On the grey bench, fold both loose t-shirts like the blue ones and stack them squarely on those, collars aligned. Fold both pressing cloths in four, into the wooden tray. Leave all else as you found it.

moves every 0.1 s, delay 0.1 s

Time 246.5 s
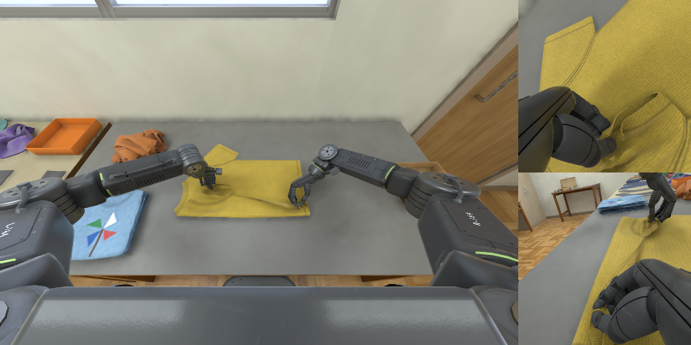C555 R535641316493565424401502511000t514536602i518549605m503549604r489546602l477547592e595582290 L454644335500593463499463407000t513462603i518451605m503453604r490457602l477455592e394577285 E500554

hold
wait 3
R500500503501500500500 L500499504501500500500
R500499507502500500500 L499499508503500500500
R500499511503500500500 L499499511504500500500
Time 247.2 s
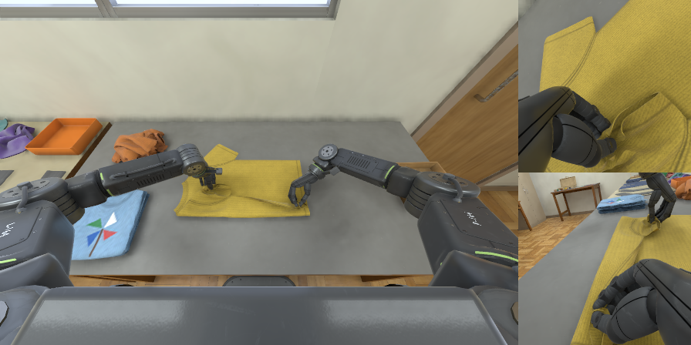C555 R535641317493565425401502511000t514536602i518549605m503549604r489546602l477547592e594582290 L454644336500593463499463407000t513462603i518451605m503453604r490457602l477455592e394578285 E500554

R500499513504500500500 L499499511505500500500
R499500513505500500500 L500499508506500500500t501494498i500507498r500499500l500499500
R500500513505500500500e492496508 L500499505506500500500t500503500i500503499m501500500r500496500l500496500
R501500514506500500500e492494509 L500499502506500500500t500508502i500500499m500498501r500494500l501495500
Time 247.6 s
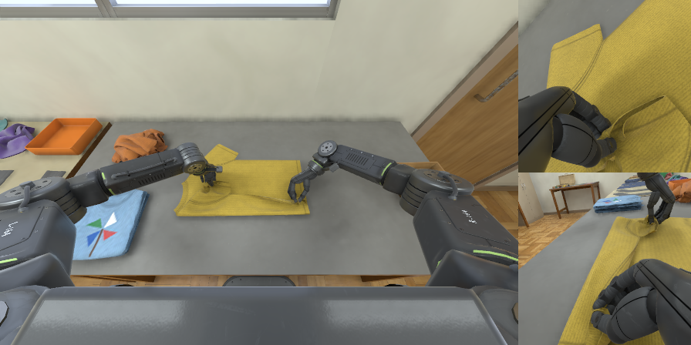C555 R535641321493569428401501512000t514536602i518549605m503549604r489546602l477547592e592581292 L454644340500595469499469405000t513463603i518452606m503453604r490456602l477454592e395578285 E500554

R501500514506500500500e492493509 L500500501505500500500t500509502i500498500m500497501r500494500l500495500
R501500513506500500500t500504499i500496499m500499500r500501500l500501500 L500500500506500500500t500510502i500496501m500496501r500495500l500495500
R501500510506500500500t499496501i500501500m500502501r500505500l500505500 L500500499506500500500t500505500i500497500m500497500
R502500507505500499500t499491502i500503501m500504501r500507500l500507500 L500500499506500500500t500504500i500497500m500497500r500497500l500496500
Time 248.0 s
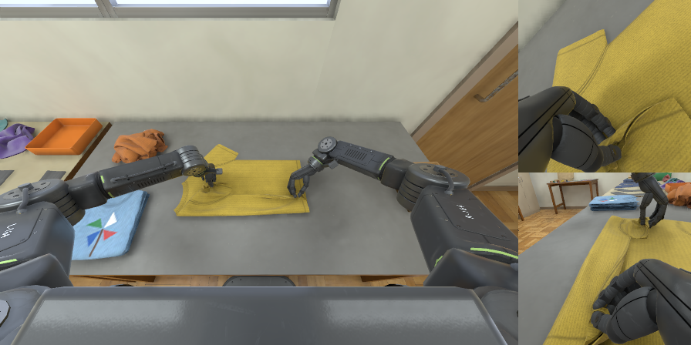C555 R536642326493573432401501512001t514536603i518549605m503549605r489547602l477548592e590579294 L454644341500597475499475403011t513473605i518449606m503449605r490449602l477448592e394578284 E500554

R501499504504500499500t499490502i500504501r500506500 L500500499506500500500t500501500i500499500m500499500l500498500
R501499502503500499500t499490501i500505500m500505500r500506500l500506500 L500500500506500500500t500503500i500496500m500496500r500496500l500496500
R500499501t500495501i500502500m500502500r500503500l500503500 L500500500506500500500i500498500m500498500r500497500
R500499500502500500500t500495500i500505500m500504500r500505500l500505500 L500500500506500500500t500504500i500496500m500496500r500496500l500496500
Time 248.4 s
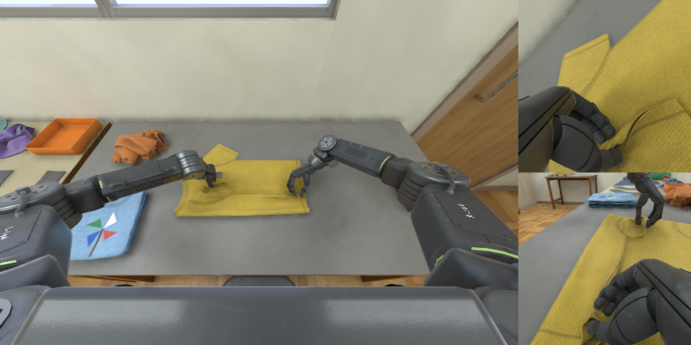C555 R536642328493576435401501512017t512525604i518554605m503554605r489554602l476556592e590579295 L454645341500598482499482402017t513475605i518446605m503446605r490445602l477444592e393579283 E500554

R500499500502499500500t500498500i500503500m500502500r500503500 L500500501507500500500t500502500i500498500m500498500r500498500l500498500
R501499500503499500500t500495500i500505500m500505500r500505500l500506500 L500500504509500500500t500504500i500496500m500496500r500497500l500497500
R501499501t500498500i500502500m500502500r500502500l500502500 L500500508511500500500t500502500i500498500m500498500
R501498501503500499500t500494500i500505500m500506500r500505500l500505500 L500500512513500500500t500504500i500496500m500497500r500497500l500497500
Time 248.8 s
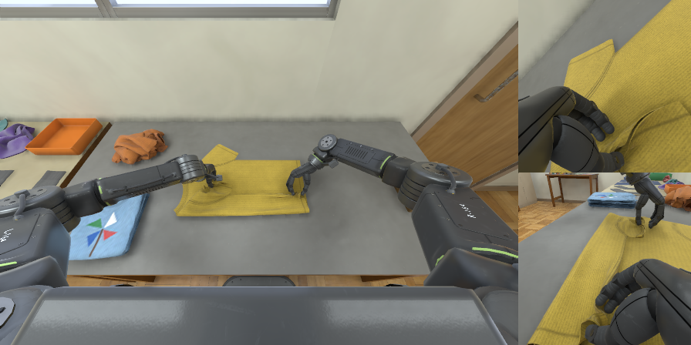C555 R536642328494577437401501511024t512521604i518558605m503558605r489559602l476561592e591579295 L454645342500599490499490401023t512478604i518443605m503443605r490442602l477441592e392580282 E500554

R501498502503500499500t500498500i500502500m500502500r500502500l500502500 L500500514513500500500t500502500i500498500
R501496502507501499500t500495500i500505500m500505500r500505500l500505500 L500499515511500500500t500503500i500497500m500497500r500497500l500497500
R501494504510501499500t500498500i500502500m500502500r500502500l500502500 L500498514509500500500
R503491506513501499500t500495500i500504500m500504500r500504500l501504500 L499495512t500503500i500497500m500497500r500497500l500497500
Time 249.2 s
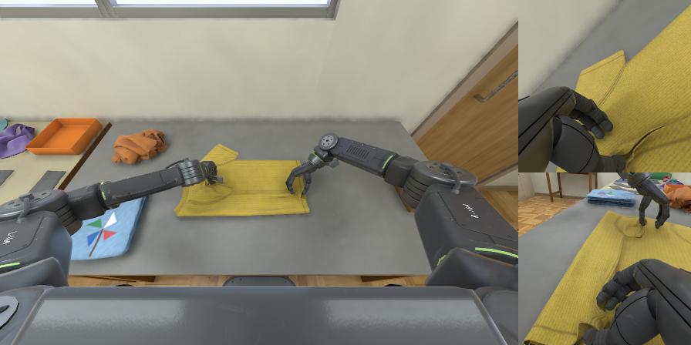C555 R537641329495580441401501511032t512517604i518562605m503562605r489563602l476565592e592578294 L454645348500600503499503400029t512481604i518440605m503440605r490439602l477438592e393582281 E500554

R504488508515501498500t500498500i500502500m500502500r500502500l501502500 L498492511
R505486510515502498500t500496500i500504500m500503500r500503500l500503500 L496488510t500503500i500497500m500497500r500497500l500497500
R505486511515502498500i500502500 L496486510500500500500
R505487512514502499500t501497500i500503500m500503500r500503500l500503500 L495486510499500500500t500503500i500497500m500497500r500497500l500497500e500490507
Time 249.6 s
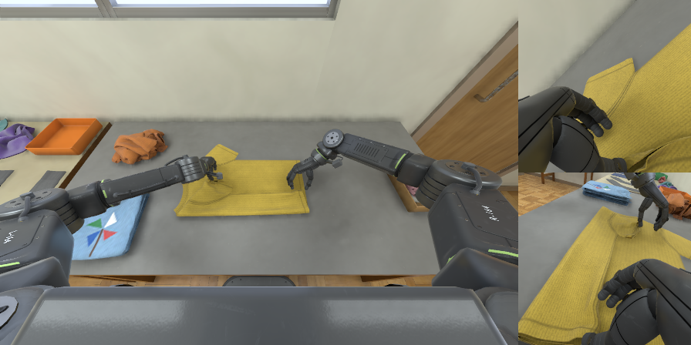C555 R538638333496589455401502513040t512513604i518566605m503566605r489566602l477568592e597574292 L453642352500600506499506400035t512484604i518437605m503437605r490436602l477435592e393582281 E500554

R505490512513502499500e509489497 L496487510
R504492512511502499500 L496490510t500502500m500498500
R505493512509502499500t500499500 L497491511500501500500t500502500i500499500r500499500l500498500
R504494512508501500500 L497492512m500499500r500499500
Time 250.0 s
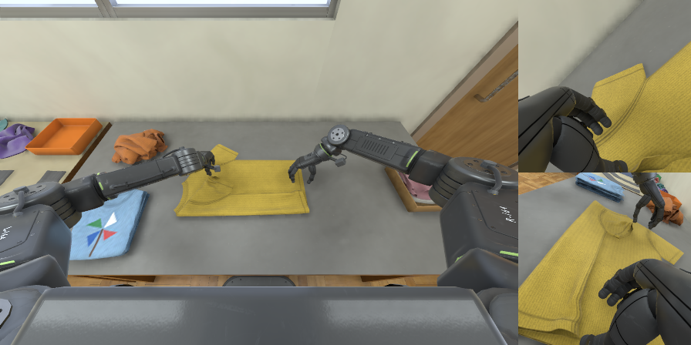C555 R540635338496595469401501516044t513511604i518568605m503568605r489568602l477570592e601570290 L451638356500600505499505400040t512487604i518434605m503434605r490434602l477432592e393578284 E500554

R504494513508501500500 L498492512500502500500i500499500m500499500r500499500
R504495513507501500500t500499500 L498493512r500499500
R504495513507501500500i500501500m500501500r500501500 L498493512499502500500t501501500i500499500m500499500r500499500
R504496513507501500500 L498493513
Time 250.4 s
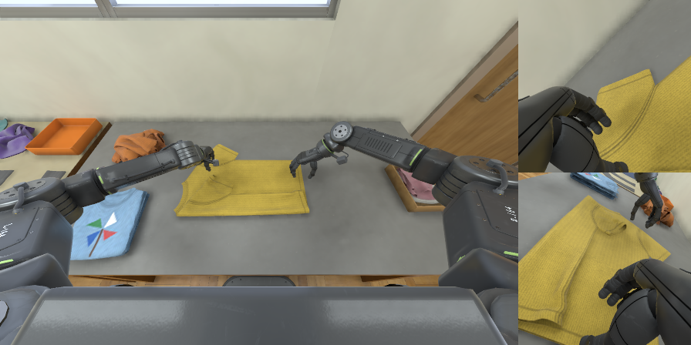C555 R541633343496597477401500517045t513510604i518568605m503568605r489568602l477570592e602569290 L451636360500600505497505400042t512488604i518433605m503433605r489433602l477431592e394577285 E500554

R504496513507502500500l500501500 L498493513500502500500t500502500i500499500m500499500r500499500l500499500
R504496514507502500500 L498494512500502500500t500501500r500499500
R504496514507501499500 L498494512t500501500i500499500m500499500r500499500
R504497514507501499500 L498495512500502500500r500499500
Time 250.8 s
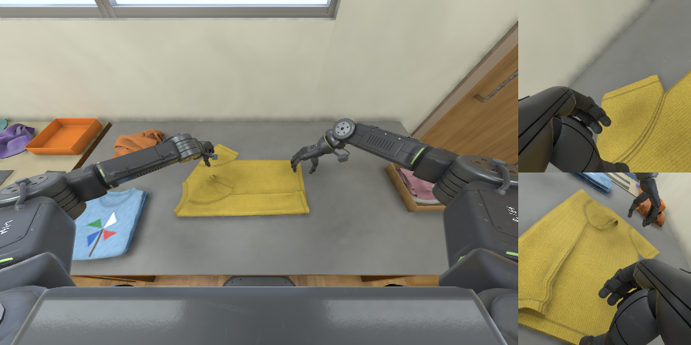C555 R542632348496599485402499519046t513510604i518569605m503569605r489569602l477571592e602569290 L450634365500600504495504400044t513489604i518433605m503432605r489432602l476430592e395576287 E500554

R504497513507501500500 L498495513t500501500i500499500m500499500r500499500l500499500
R504497513506501500500 L499496513500502500500
R504498513506501500500t500499500i500501500m500501500r500501500 L499496513t500501500i499499500m500499500r500499500
R504498514506502500500 L499497513500501500500
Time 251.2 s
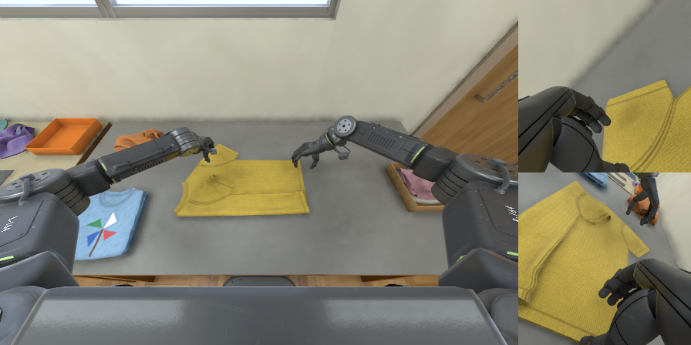C555 R544632353496600492402498520046t513510604i518569605m503569605r489569602l477571592e601569291 L450633369500600504493504400046t513490605i518432605m503431605r489431602l476429592e397575289 E500554

R503498514506502500500 L499497513500501500500t500501500i500499500r500499500l501499500
R503498513506501500500 L499498512500502500500
R503499512506501499500 L499498511
R503499508 L499498508
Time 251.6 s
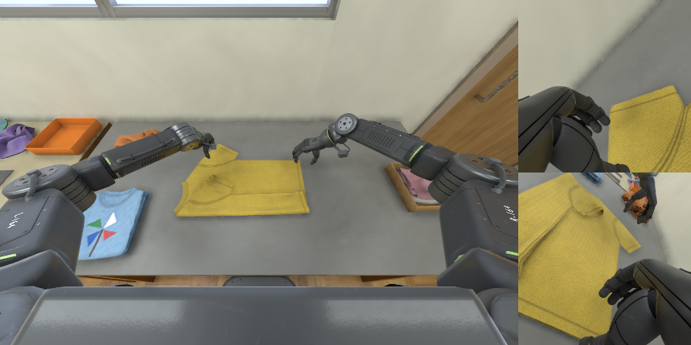C555 R545631358496600499402497521047t513509604i518569605m503570605r489570602l477571592e600569291 L449633374500600503491503400047t513491605i518431605m503431605r489430602l477428592e399575291 E500554

hold
hold
R500499500
hold
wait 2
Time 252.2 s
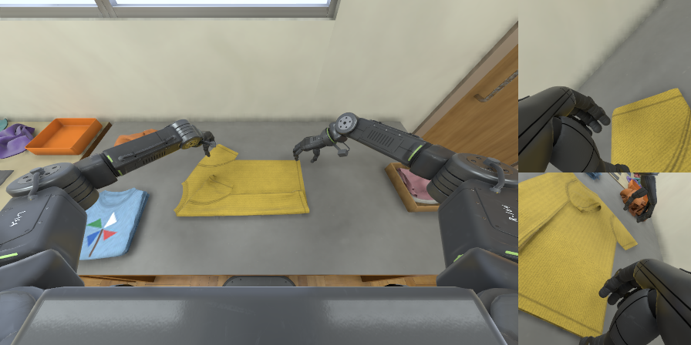C555 R545631360497600501402497521047t513509604i518569605m503570605r489570602l477571592e600569291 L449632375501600504491504400047t513491605i518431605m503431605r489430602l477428592e400575292 E500554

R499499497500502500500 L502500495
R499499495500505500500m500499500e504496498 L505500491
R498499493500508500500e507495496 L507499487
R498499492500509500500t500501500i500499500r500499500l500499500e508495495 L509499485500499500500t500499500r500501500l500501500e498498499
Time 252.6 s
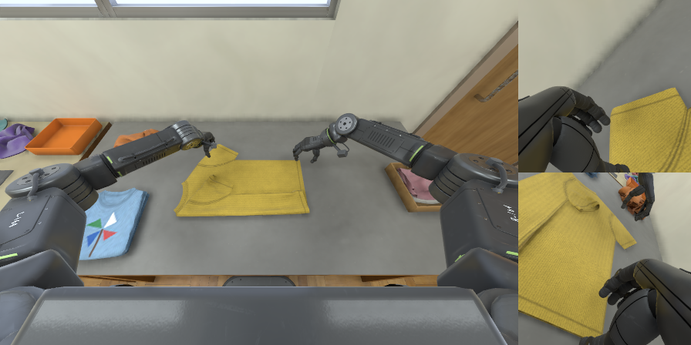C555 R545631359497600501403497526047t513509604i518569605m503569605r489570602l477571592e601568291 L450632373501600504491504400047t513491605i518431605m503431605r489430602l477428592e399575291 E500554

R497499491500510500500e508496494 L510499484
R497500490500511500500e509495493 L511500483499499500500i500501500m500501500
R496500489500513500500 L512500481
R496500489500514500500t500501500r500499500l500499500 L513500480499499500500r500501500l500501500
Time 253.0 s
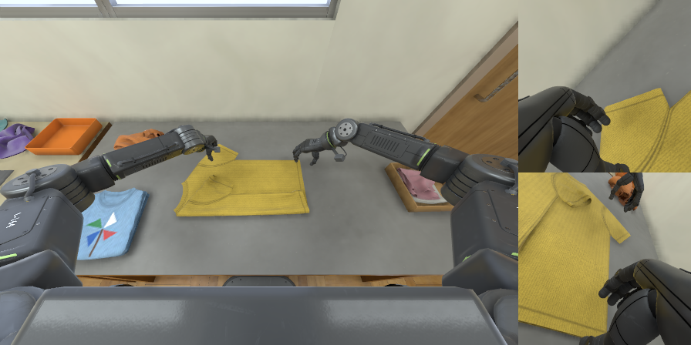C555 R544631356497600501407497536046t513510604i518569605m503569605r489569602l477570592e604567289 L453632369500600503492503400046t513490605i518431605m503431605r489431602l477429592e398574291 E500554

R496500488500515500500t500506500i500497500m500498500 L514500479t500499500i500501500m500501500
R496500488500515500500t500501500i500498500r500498500 L514500479499499500500r500501500
R496501488499516500500t500504500i500497500r500499500 L514500478499499500500t500495500i500503500m500502500r500501500l500501500
R496501487499517500500t500499500i499500500r500499500l500499500 L515500478t500498500i500501500r500501500
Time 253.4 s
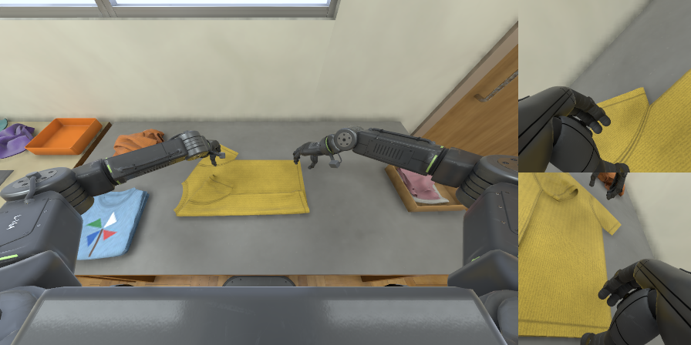C555 R543632353498600501414498551041t513513604i518567605m503567605r489568602l477569592e607565286 L458633362500600503493503400044t513489605i518432605m503432605r489432602l477430592e398576290 E500554

R495501487499518500500 L515500478499499500500t500496500i500502500r500501500l500501500
R494501487500518500500t500499500i500499500m500499500r500499500 L515501478t500499500r500501500
R494502487500518500500i500499500 L516501478499498500500t500501500r500501500l500501500
R494501487500519500500i501500500r500498500l500499500 L515501479t500499500m500501500r500502500
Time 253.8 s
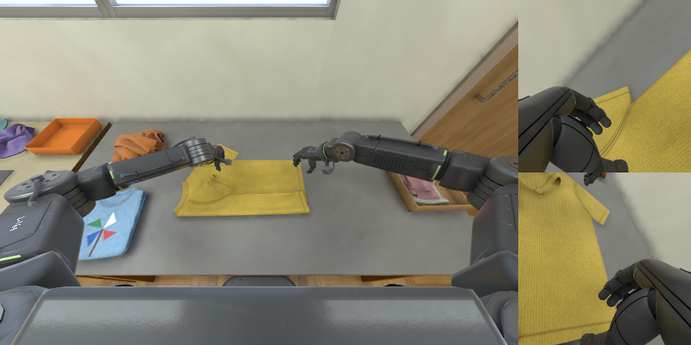C555 R542632349499600501428498569041t513513605i517566605m503566605r489567602l477568592e610563284 L463633354500600502494502400040t513486605i518434605m503434605r489433602l477431592e398578289 E500554

R494502487499519500500t500505500i500498500m500499500 L515502479t500501500l499501500
R494502487499520500500t500502500i500499500m500498500 L515502480500499500500t500499500
R494503487500520500500t500504500i500497500r500499500l500499500e499509498 L515502480499499500500i500501500m500501500l500501499
R494503487500520499500t500499500i500499500r500499500 L514502481499498500500r500501500
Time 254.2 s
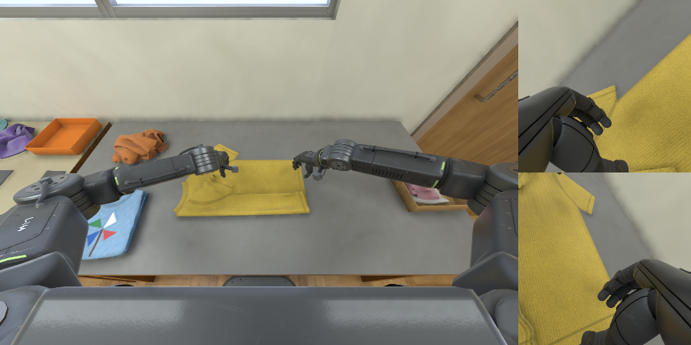C555 R540633345499600500445499584036t513515605i518564605m503565605r489565602l477567592e610566282 L468634348500600502496502400039t513486605i518435605m503435605r489435602l477433592e400580289 E500554

R494504487500519499500t500499500m500499500l500499500 L514503481t500495500i500503500m500502500l500501500
R494504488500519500500t499500500r500498500l500499500 L514503482t500499500i500502500r500502500l500501500
R493504489500519500500m500499500r500499500l500498500 L513503483500499500500t500496500i500503500m500502500r500501500e507504503
R494504489500519500500t500501500r500498500l500499500 L513503484499499500500t500501500i500501500r500501500l500502500
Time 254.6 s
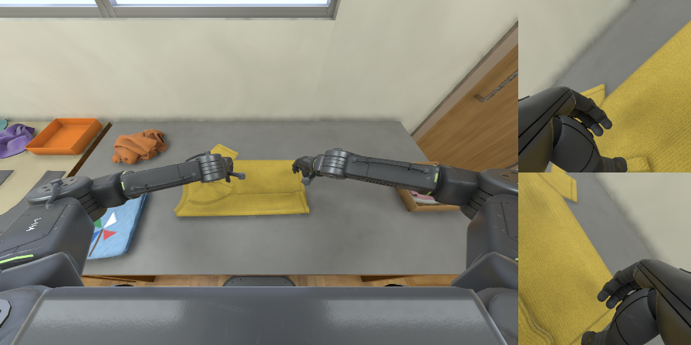C555 R538635341500600500462500593036t512515605i518564605m503564605r489564602l477566592e610569282 L472635342500600501498501400034t513484605i518437605m503436605r489436602l477434592e401582289 E500554

R494504489500518500500t501505500i500497500m500499500r500499500l500499500 L512503485l500501500
R494505489500517499500t500501500i500499500r500499500l500499500 L511504486499498500500t500501500m500501500r500502500l500501500e507501506
R493508489500515499500t500505499i500497500m500498500r500499500 L511505486l500501500e507497508
R493510489500513499500t500499500i500499500l500499500 L512507487t500499500i500501500l500502500e508495510
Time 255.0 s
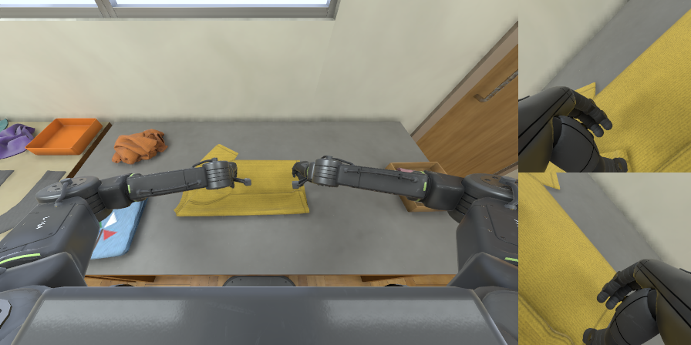C555 R536636338500600500482500598032t513518605i518562605m503563605r489563602l477565592e607573283 L476636338500600500499500400034t513484605i518438605m503438605r490437602l477435592e403583290 E500554

R493513489500511500500t500499500r500499500l500498500 L511511488m500501500l500501500e508499507
R494515490500510500500t500499500r500499500 L510514489r500501500l500501500e508504504
R496515493500509500500 L508516491t500495499i500503499m500502499e507507501
R497514495500507500500 L505517494t500499500i500501500m500501500
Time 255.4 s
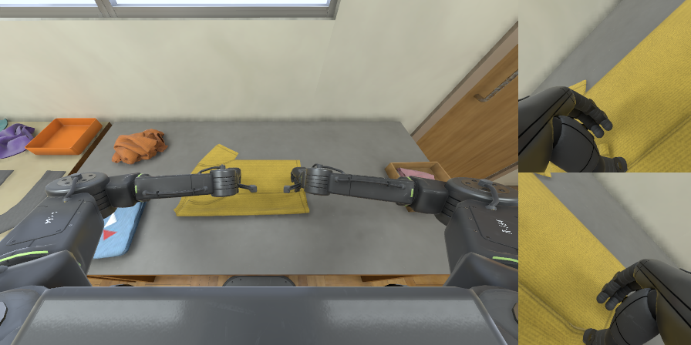C555 R534641335500600500495500600030t513518604i518561605m503561605r489562602l477563592e604577284 L480640334500600500500500400032t513483605i518439605m503439605r490438602l477437592e406583293 E500554

R498513497500505500500 L503516496
R499512498 L501514498
R500511499 L500512498
R500509499 L500510499
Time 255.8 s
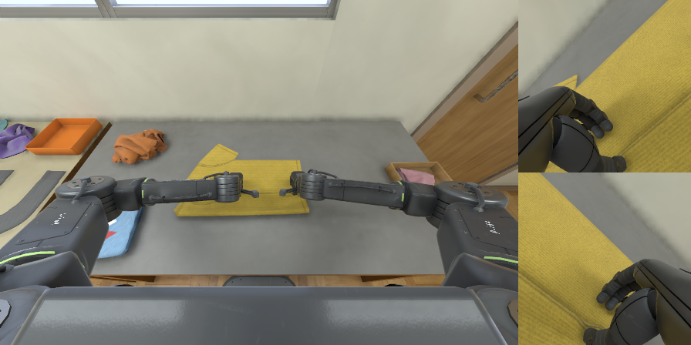C555 R533646334500600500501500600030t513518604i518561605m503561605r489561602l477563592e602581284 L481646333500600500500500400030t513482605i518440605m503439605r490439602l477437592e408586292 E500554

R500506499 L500507499
hold
Rt500499501
Rm500499500
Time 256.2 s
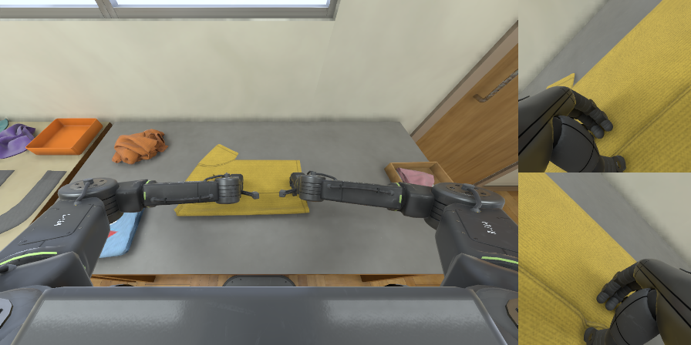C554 R533647335500600500501500600029t512519604i518561605m503561605r489561602l477563592e602582284 L481647333500600500500500400029t512482604i518440605m503439605r490439602l477437592e408587293 E500554

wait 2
R500503498t501495500i500502500m500502500r500502500l500502500 Lt501503500i500498500m500498500r500498500l500499500
R500503497t501494500m500503500l500503500 L500502498t501504500i500497500m500496500r500497500l500498500
R500503496t501491500i500504500m500505500r500504500l500505500 L500502497t501506500i500496500m500495500r500497500l500497500
R501503495m500503500r500502500l500502500 L500502496m500495500
R501503495501500500500t501487501i500507500m500506500r500505500l500504500 L499502495501500500500t501509501i500495500m500494500r500497500l500497500
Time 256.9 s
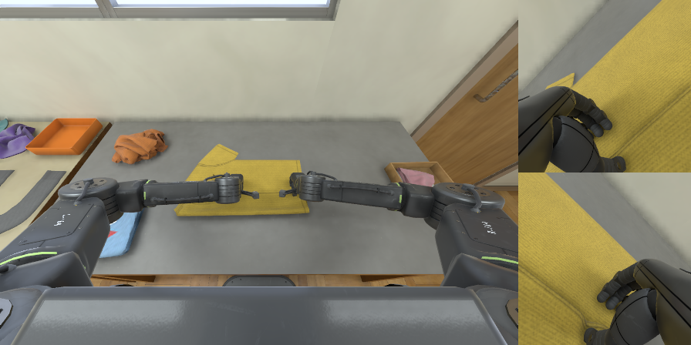C554 R533647334500600500501500600032t512518604i518563605m503563605r489564602l477566592e602582284 L481647333500600500500500400033t512482604i518438605m503437605r490436602l477435592e408587292 E500554

R501503494t501489501i500505500r500502500l500502500 L499502495t501509501i500495500
R500503494t500484500i500509499m500508500r500505500l500505500 L499502495t501512501i500493500m500494500r500496500l500496500
R500503494t500487500i500503500m500503500r500502500l500502500 L500502495t501511500i500497500m500498500
R500503494t500483499i500504500m500504500r500506500l500505499 L500503495t501513500i500498500m500498500r500496500l500496500
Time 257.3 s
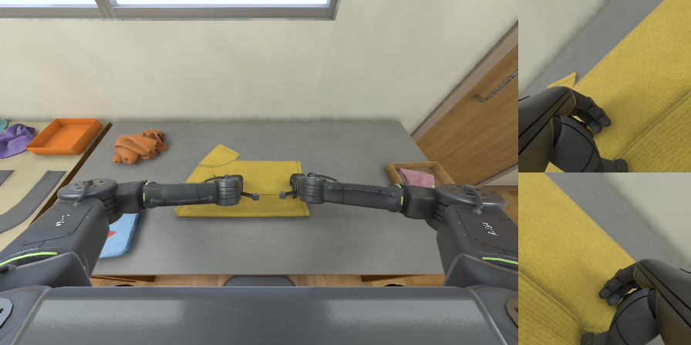C554 R533647333500600500501500600048t513510604i518571605m503570605r489568602l476571592e602582283 L481647332500600500500500400044t513487604i518431605m503430605r490433602l477431592e408587292 E500554

R500503494 Lt501512499i500499500r500497500l500497500
R500503494t500486498i500504500m500505500r500506500l500505499 L500502495t501512499i500498500m500498500r500496500l500497500
R500503495t500489498i500504500m500506500r500505500l500504499 L499502495t500511499i500497500m500497500r500497500l500497500
R500502495t500490499i500506500m500508500r500505500l500504499 L499502495t500510499i500496500m500496500r500497500l501500500
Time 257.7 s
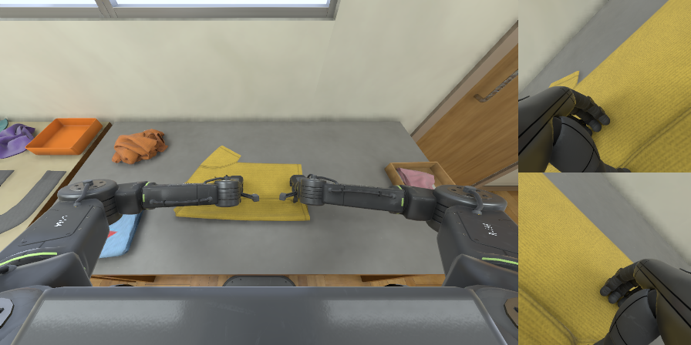C555 R533647332500600500501500600060t513499604i518573605m503572605r489574602l476575591e602583283 L481647331500600500500500400053t513495604i518430605m503429605r489429602l477427592e408587292 E500554

R501502495i500507500m500509500l500503499 L499502496501500500500t500509499i500494500m500494500r500496500l501498500
R501502495501500500500t500495500i500508500m500510501r500504500l500503499 L500502496i500494500m500494501l500497499
R500502495i500508499m501511500r500504500l500503499 L500502496t500507500i500493500m500493501r500496500l500495498
R500502495501500499500t500496499i500507499m501509500r500504500l500503498 L500502496t500505500m500494500
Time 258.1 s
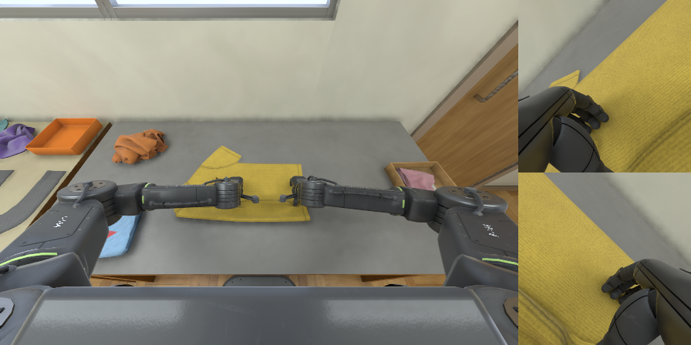C555 R533647330500600501501499600077t513491604i518581605m503581605r489580602l476580590e603583282 L481647330500600501500501400066t513502604i518424605m503424605r489424602l477423591e408588291 E500554

R500502495t500498500i500503500m500508500 L500502496t500503500
Rt501500500i500498501m500503500r501500500l500501500 Lt500501500i499500500m500498500r500501500l500500501
Rt500509502i500493501m499496500r500495500l500498501 L499502497t500492501i500504500m500503500r500505500l500504502
Rt500515503i500490501m500493500 Lt500485502i500507501m500505500
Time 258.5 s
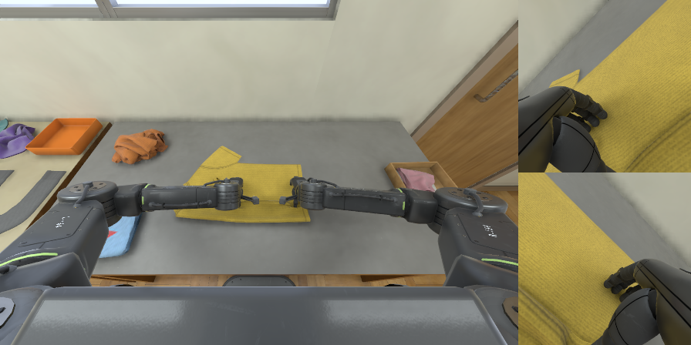C555 R533647329500600501501499600080t513491604i518584605m504587605r490582602l477581589e603583282 L481647329500600501500501400070t513503604i517420605m503421605r489423602l477421590e407588291 E500554

Rt500519503i500490501m500492500 Lt501483501i500508501m500505500
Rr500498500 Lt500484501i500507501m500504500r500502500l500502500
Rt501512501i500497500r500498500l500498501 Lt501488500i500504500
Rt501506500i500501499 Lt501492500m500502500r500502500l500502500
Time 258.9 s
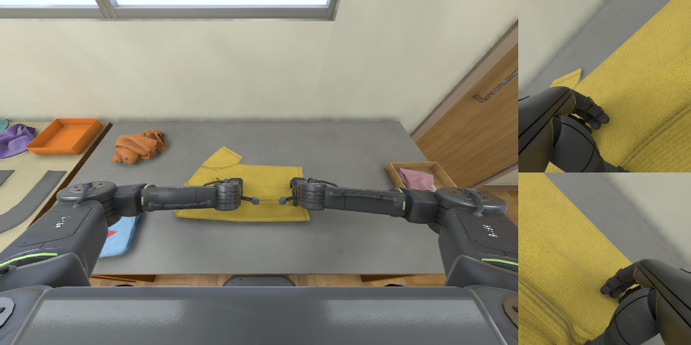C554 R533647329500600501501499600065t512499606i518575606m504579605r489577602l477579590e603583283 L481647329500600500500500400055t512495605i517428606m503426605r489427602l477426592e407588292 E500554

Rt501503500r500498500 Lt500496499i500499499r500502500
Rt501503500r500498500l500498501 Lt500498499r500503500l500503500
Rt501503500r500497500 Lt500499500m500501500r500503500
Rt501503500i500501500 Lt500497500i500501500m500503500r500504500l500504500
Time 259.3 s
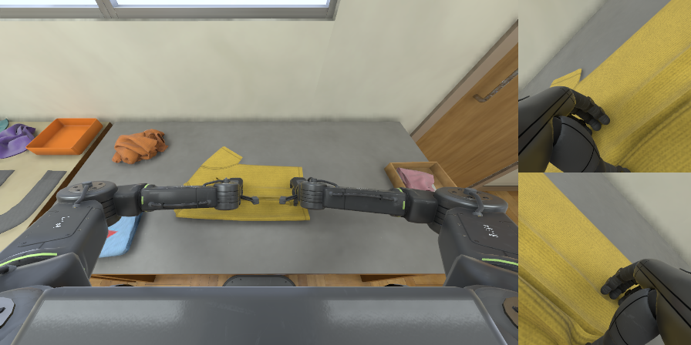C554 R533647329500600501501499600066t512499605i518575605m504579605r489575602l477577591e603583283 L481647329500600500500500400053t512494605i518429606m503428605r489430602l477428592e407588291 E500554

Rt501502500l500499500 Lt500497500i500501500
Rr500499500l500499500 Lt500498500
Rl500499500 Lr500502500l500501500
Ll500501500
hold
R500500499 L500500499
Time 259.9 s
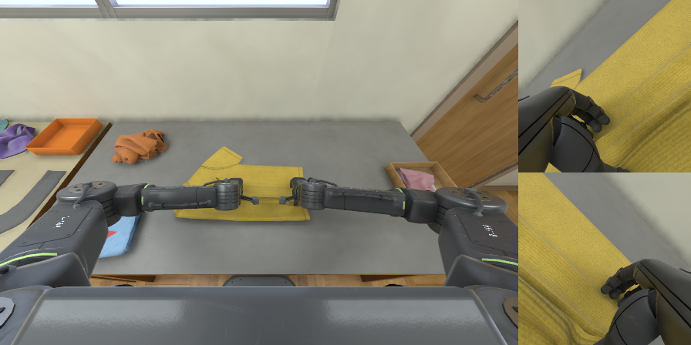C554 R533647329500600501501499600067t512498604i518576605m504578605r489573602l477574592e603583282 L481647329500600500500500400052t512495605i518429606m503430605r490435602l477433592e407588291 E500554

R500497499 L500496499
R500493499 L500491499t500499500
R500489499e503493502 L500486500e498492503
R500486499501499500500t500501500i500501500r500501500l500501500 L499485499i500499500r500499500l500499500e498490505
R500487499501497500500i500502500r500503500l500503499 L499487499m500499500r500497500l500497500e498488506
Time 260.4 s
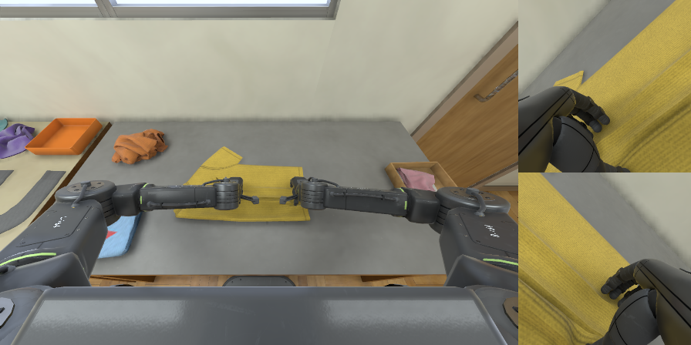C555 R533645329500600501501499600065t513499605i518576605m504578605r489573602l477574592e603582282 L481645329500600501500501400051t512494605i518429606m503431605r490435602l477433592e407587291 E500554

R500489499500494500500t500498500i500505500m500503500r500508500l500506498 L499489499500501500500t500504500i500495500m500494500r500490500l500490499e498490505
R501490500500490500500t500499500i500502500m500501500r500506500 L499490501t500502500i500499500m500496500r500493500l500492499e497491504
R501491501500487501500t500499500i500502500m500502500r500505500l500504498 L498490502500502500500t500504500i500496500m500495500r500492500
R501491501500485501500m500499500r500501500 L496490503501502500500t500501500i500499500m500499500r500497500
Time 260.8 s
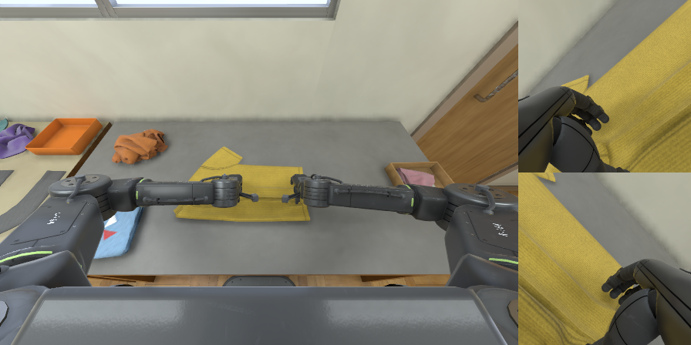C555 R534641329500600502493498600069t512499605i518580605m504580605r489579602l477580590e606578281 L481640329500600501499501400057t512496605i518427606m503426605r489427603l477424591e406583293 E500554

R502491502501484501500t500501500i500500499 L495491505i500498500m500498500
R503491503501483500500t501500500i500500499l500501500 L494491506501502500500m500500499l500499500
R504492504501482500500t500503500i500499500m500499500r500499500 L492491508m500500499l500501501
R505492506500482500500t500500499i500498500r500500499l499500500 L490491510500502500500m500501500l500500501
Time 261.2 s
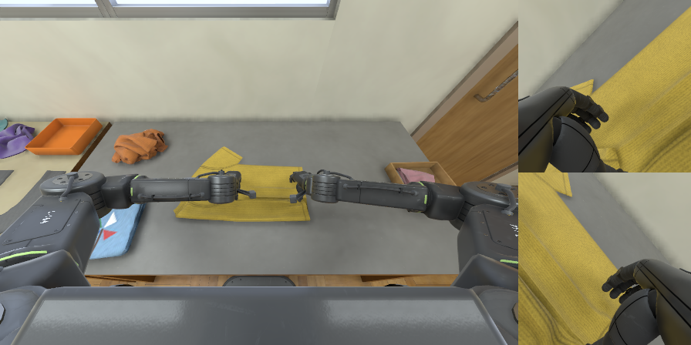C555 R534638330499600502477498597068t513499605i518579605m504579605r489580602l477579590e609575280 L479638331500600502497502400060t512497605i518425606m503425605r489424603l477423591e404581293 E500554

R506492507500482500500t500502500i500496501r500498500 L489491512500502500500t501498500r500501500
R507492508500482500500t500506501i500493501m500497500r500497500l500499501 L487492514500502500500t501492500i500503500m500502500
R508493509500481501500t500503500i500498500m500499500e507481499 L485492516501502500500t500499500i500499500m500501500l500499500
R509493510500481501500t500507500i500497500m500498500r500497500l501498501 L484492518501502500500t500495500i500503500m500503500r500502500l500499500
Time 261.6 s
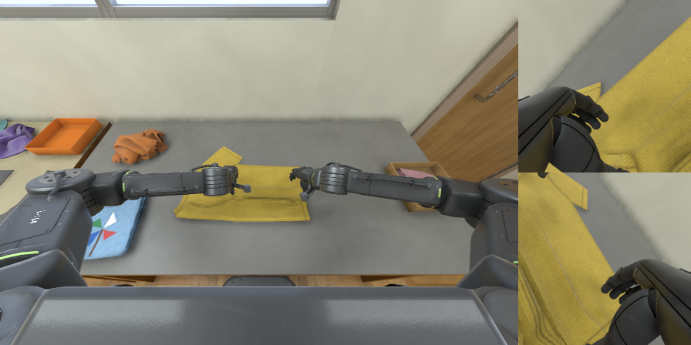C555 R536636332499600502455498589060t513503605i518574606m504578605r489578602l476579590e612569278 L475635335500600502494502400054t513493605i518426606m503426605r489425603l477425592e401577292 E500554

R510493512500481501500t500500499i500501499m500498500 L483493519t500502500i500501500m500501501
R510493512500481500500i500499500m500499500r500499500 L481493521500502500500t500501500i500499500r500500499
R511493513501481500500t500501500r500499500 L479494522500502500500t500501500i500499500r500501500l500501500
R512494514501481500500t500501500m500499500 L478494524501502500500m500501500
